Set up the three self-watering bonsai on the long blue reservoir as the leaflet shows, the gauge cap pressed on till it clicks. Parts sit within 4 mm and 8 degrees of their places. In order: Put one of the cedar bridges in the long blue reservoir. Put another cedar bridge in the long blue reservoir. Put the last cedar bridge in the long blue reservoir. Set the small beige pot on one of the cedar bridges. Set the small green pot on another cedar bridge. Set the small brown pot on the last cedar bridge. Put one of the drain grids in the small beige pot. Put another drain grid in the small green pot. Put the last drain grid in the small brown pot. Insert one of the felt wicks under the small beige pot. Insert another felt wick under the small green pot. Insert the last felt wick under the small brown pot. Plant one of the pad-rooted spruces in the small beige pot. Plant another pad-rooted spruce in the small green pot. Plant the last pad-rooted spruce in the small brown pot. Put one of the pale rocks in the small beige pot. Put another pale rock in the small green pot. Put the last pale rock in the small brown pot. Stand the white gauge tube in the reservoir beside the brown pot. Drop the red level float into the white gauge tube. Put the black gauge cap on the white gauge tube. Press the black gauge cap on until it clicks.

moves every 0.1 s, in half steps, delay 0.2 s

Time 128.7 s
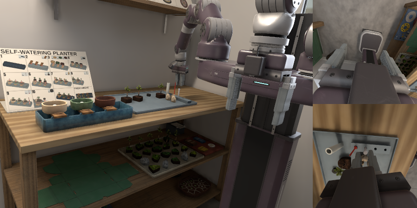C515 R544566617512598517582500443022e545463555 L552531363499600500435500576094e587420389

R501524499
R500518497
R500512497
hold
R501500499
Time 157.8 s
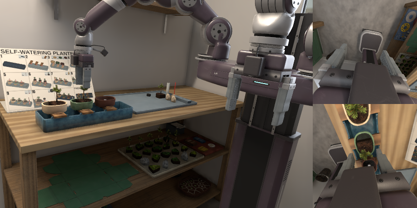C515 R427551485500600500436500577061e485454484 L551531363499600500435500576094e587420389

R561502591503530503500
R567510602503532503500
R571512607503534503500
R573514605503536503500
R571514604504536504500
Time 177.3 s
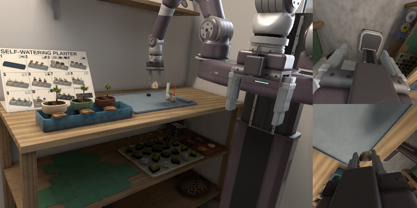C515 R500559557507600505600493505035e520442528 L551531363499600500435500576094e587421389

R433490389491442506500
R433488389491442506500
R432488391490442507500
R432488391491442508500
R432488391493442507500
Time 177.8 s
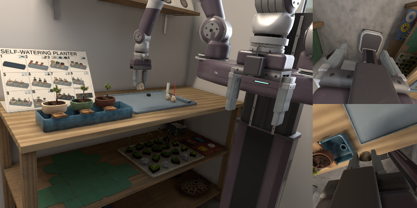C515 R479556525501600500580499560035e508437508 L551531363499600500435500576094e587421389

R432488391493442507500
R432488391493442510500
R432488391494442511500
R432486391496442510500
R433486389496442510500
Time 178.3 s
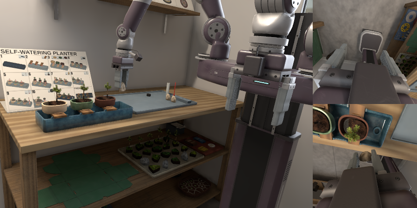C515 R459553495496600495537506593035e501437491 L551531363499600500435500576094e587421389

R432488391497442511500
R432488391497442511500
R433486392497442511500
R433486392498442513500
R432486391500442514500
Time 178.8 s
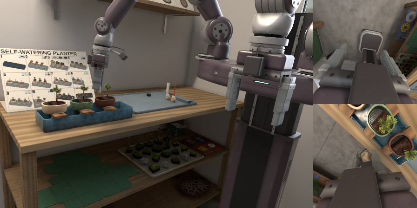C515 R442550468492599491488508599035e495442479 L551531363499600500435500576094e587421389

R432488393500444514500
R424492415500448514500
R420498444498454513500
R432504491500472508500
R450508524
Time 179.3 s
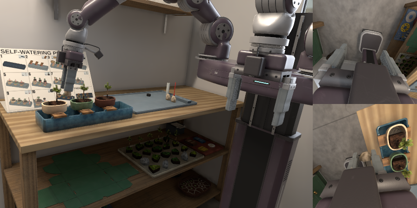C515 R422548443487598486440503580035e488453466 L551531363499600500435500576094e587421389

R476504524499498504500
hold
hold
hold
R501498499500500500500
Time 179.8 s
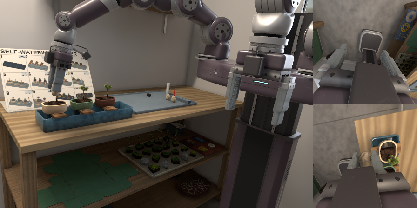C515 R413549445485598485433501575035e483462467 L551531363499600500435500576094e588420389

hold
R501498501 B500496500
B502484500
B503469500
B504459500
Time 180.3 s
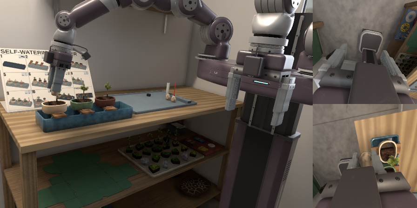C515 R412549446485598485433501575035e482462467 L551531363499600500435499576094e587421390

B504458500
B503465500
B502480500
hold
hold
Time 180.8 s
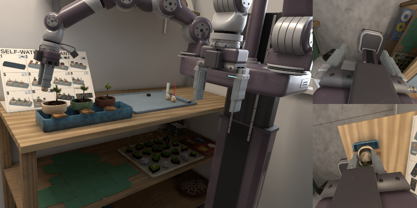C515 R396551462486598484433502575035e468463481 L534531380500600499435501576094e573421403

hold
hold
hold
hold
hold
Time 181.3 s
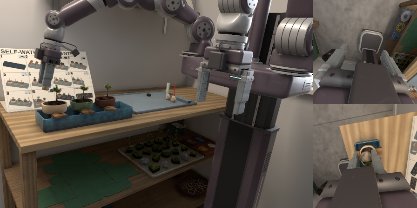C515 R397550460485598485433501575035e467463482 L536531378499600500435500576094e572421404

hold
hold
hold
R501518501
R501536501
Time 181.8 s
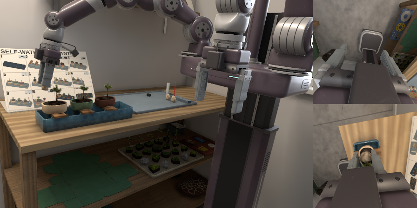C515 R397549460485598485433501575035e467462482 L536531378499600500435500576094e572420404

R503542500
R504538499
R504522499
hold
hold
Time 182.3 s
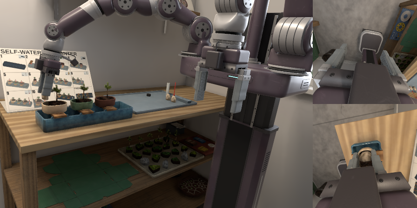C515 R397559460485598485433502575035e466469481 L536531378499600500435500576094e572421404

hold
hold
hold
R504496501
hold
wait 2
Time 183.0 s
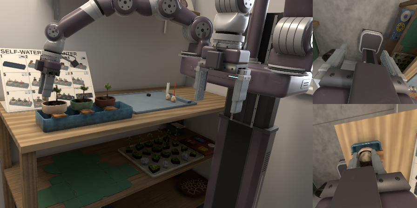C515 R397559460485598485433501575035e466469481 L536531378499600500435500576094e572421404

R507500504
R510504507501500501500
R508506506
R507508504
R506516503
R504522501
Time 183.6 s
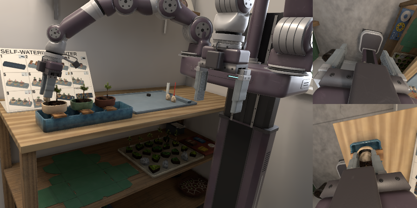C515 R398561461485598485433501575035e466468482 L536531378499600500435500576094e572421404

R504520501
R506514503
R506508503
R504504501
hold
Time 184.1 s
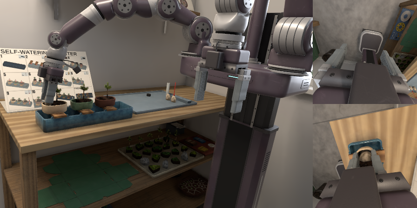C515 R399566462485598485433501575035e465472482 L536531378499600500435500576094e572420404

hold
hold
R501496499500500500505
hold
hold
hold
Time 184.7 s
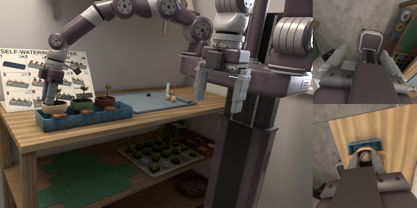C515 R399567462485598485433501575041e465472482 L536531378499600500435500576094e572421404

R503484500
R503460500
R504436501
R506420500
R508412506
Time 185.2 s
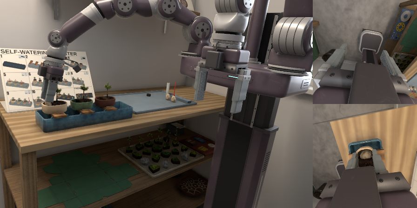C515 R399563462485598485433501575040e466469482 L536531378499600500435500576094e572421404

R514412517
R531436540501498499500
R552474567503498497500
R564502588503500497500
R571512598503500494500
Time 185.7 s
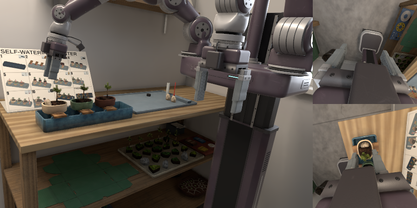C515 R402542466484598486433500574040e471452485 L536531378499600500435500576094e572421404

R574516601503500494500
R574520604504500496500
R574520601
R574518601504500496500
R577518601
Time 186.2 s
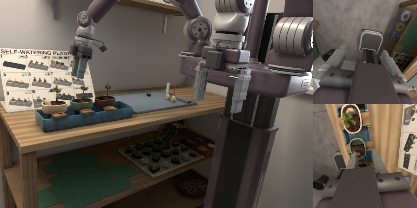C515 R422546495487598488433500574040e481440501 L536531378499600500435500576094e572421404

R577518601504500496500
R578518600504500496500
R578518597504500496500
R581518597504500496500
R583520595504502496500
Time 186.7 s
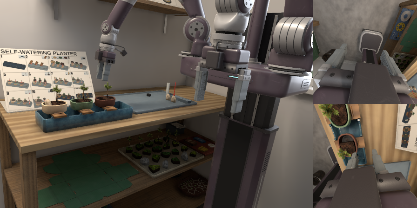C515 R441551520490599490433501574040e487438513 L536531378499600500435500576094e572421404

R584520594504502496500
R584518594504500496500
R585518593506500497500
R587520591506500497500
R590520588504500496500
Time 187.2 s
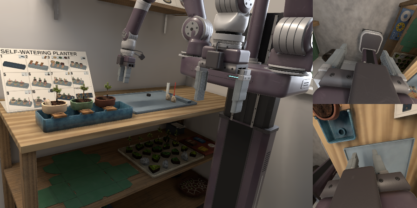C515 R462556546492599492433501575040e496439529 L536531378499600500435500576094e572421404

R590518588504500496500
R591518587506500494500
R591518584
R591518587504500496500
R591518587504500496500
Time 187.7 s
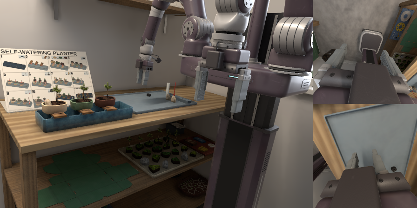C515 R486562571495600495433500574040e509444545 L536531378499600500435500576094e572421404

R593518586504500496500
R591518584506500494500
R588520581
R586520579506500497500
R570526563
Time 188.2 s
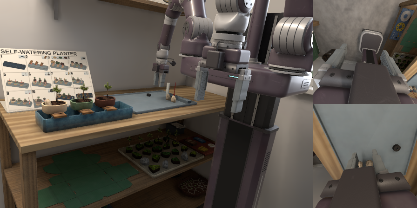C515 R514568596498600498433500574040e526453560 L536531378499600500435500576094e572421404

R545536540503500497500
R524532521
R510516507
hold
hold
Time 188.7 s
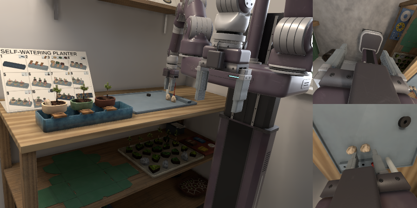C515 R527575609499600499433500574040e532462566 L536531378499600500435500576094e572421404

hold
hold
hold
R497500497
hold
hold
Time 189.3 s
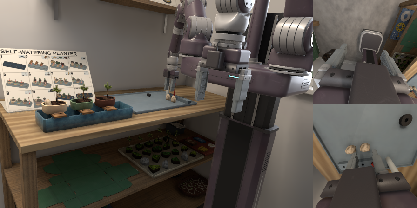C515 R527575609500600500433500574040e532463566 L536531378499600500435500576094e572421404

hold
R501508499
R501522499501500499500
R501538499
R500546497
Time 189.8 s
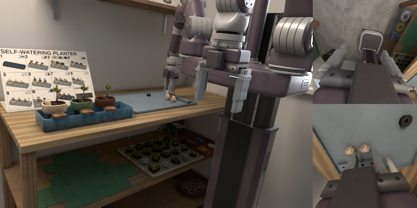C515 R527577609500600500433500574040e532463567 L536531378499600500435500576094e572421404

R500536497
R500518497
hold
R501498499
hold
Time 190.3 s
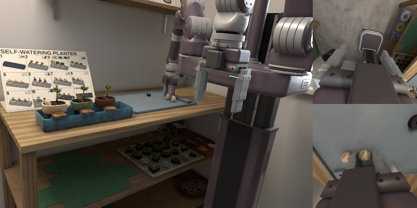C515 R527586609500600500433500574040e531471569 L536531378499600500435500576094e572421404

R500498500500500500497
hold
R500498497500500500497
R500498497
R500498497500500500497
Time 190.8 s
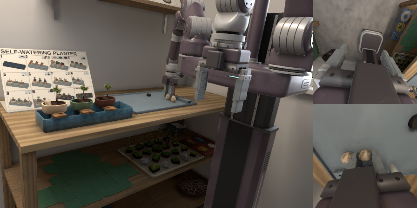C515 R527586609500600500433500574037e531471569 L536531378499600500435500576094e572421404

hold
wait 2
R500476497
R497456494
R482454479
R462462459
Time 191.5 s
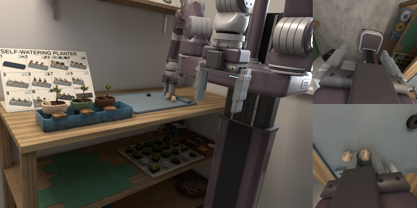C515 R527582608500600500433500574035e531467568 L536531378499600500435500576094e572421404

R440466439
R421466423
R414464416
R414462413
R414462413
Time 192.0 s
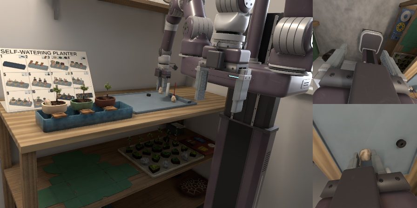C515 R511573594501600501433500575035e523457561 L536531378499600500435500576094e572421404

R414464413
R416464412
R417462410
R419462409
R420464407
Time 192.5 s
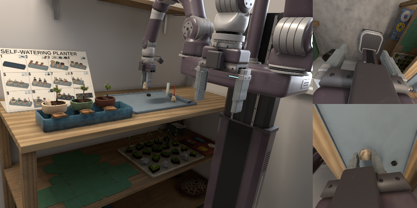C515 R487563571501600501433500574035e508445545 L536531378499600500435500576094e572421404

R423464407
R422462406
R426462405
R427462403
R429462402
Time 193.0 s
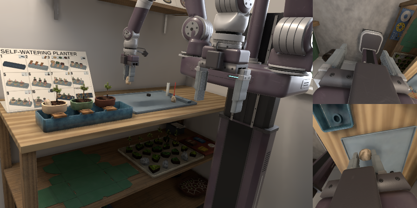C515 R465553546501600501433500574035e497437527 L536531378499600500435500576094e572421404

R433464400
R432462399
R433462398
R434462396
R436464398
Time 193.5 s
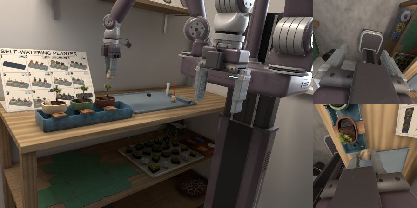C515 R445543518501600501433500575035e491433510 L536531378499600500435500576094e572421404

R436462398
R437464396
R440474402
R447494415
R465534445
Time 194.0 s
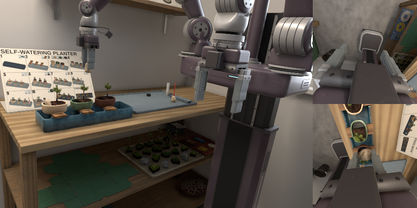C515 R427534490501600501433500575035e484435495 L536531378499600500435500576094e572421404

R485570473
R496586490
R500586500
R501576501
R503560500
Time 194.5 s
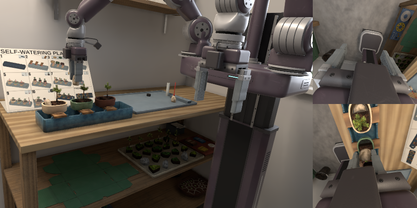C515 R421549480501600500433500574035e476447488 L536531378499600500435500576094e572421404

R503534500
R503510500
hold
hold
hold
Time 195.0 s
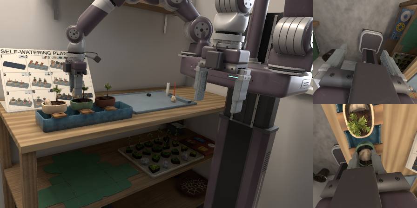C515 R420560480500600500433500574035e472455487 L536531378499600500435500576094e572421404

hold
hold
R504496501
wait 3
R501506499
R500514497501500499500
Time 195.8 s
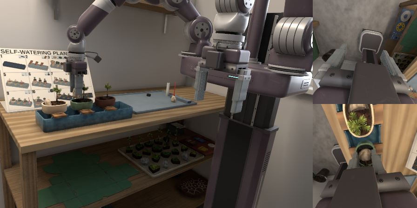C515 R421560480500600500433500574035e472455487 L536531378499600500435500576094e572421404

R501522499
R503526500
R504520501
R506514503
R504508501
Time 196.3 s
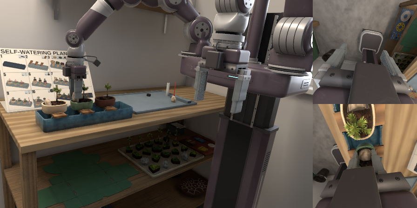C515 R421566480501600501433500574035e470460487 L536531378499600500435500576094e572421404

R503504500
hold
R503498500
R503498500
hold
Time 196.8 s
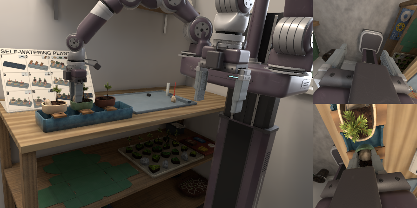C515 R421568480501600501433500574035e470461487 L536531378499600500435500576094e572421404

R503498500500500500505
hold
R503492500
R503472500
R503448500
R503428500
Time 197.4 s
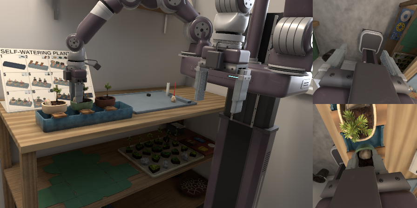C515 R421567480501600500433500574040e470461487 L536531378499600500435500576094e572421404

R506416503
R514412514
R524416530500500500503
R542442557
R556472580
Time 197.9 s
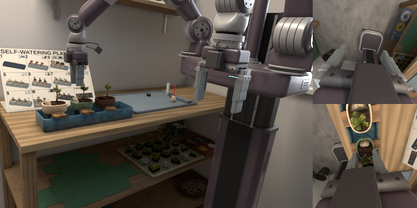C515 R422548481500600500433500574040e476447488 L536531378499600500435500576094e572421404

R566498592
R568516598500502497500
R570524600
R571528598
R571528598
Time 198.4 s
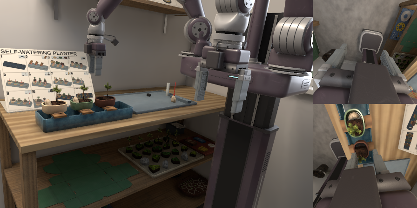C515 R438543505501600500434501575043e487435503 L536531378499600500435500576094e572421404

R571526598
R571526601
R571526598503502500500
R571526598
R570526600
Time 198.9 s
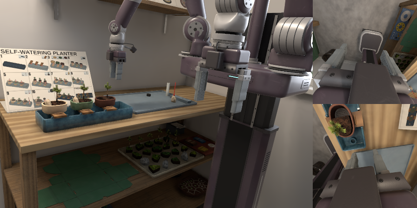C515 R455550530501600499434501575043e492435516 L536531378499600500435500576094e572421404

R570526600
R570528600500500500500
R570526600
R570526600
R570528600
